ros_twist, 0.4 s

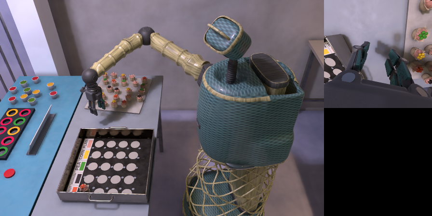R 726 -322 115, 1 1 -100, -71 -71 -1, 54. Base. Camera 530 1080 1261, -10 -75 -65, -98 18 -5

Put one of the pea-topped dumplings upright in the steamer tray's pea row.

twist: {linear: {x: -0.043, y: -0.234, z: -0.011}, angular: {x: 0.00, y: -0.01, z: -0.16}}
gripper: {position: 0.053}
cmd_vel: {linear: {x: 0.000, y: 0.000}, angular: {z: 0.000}}
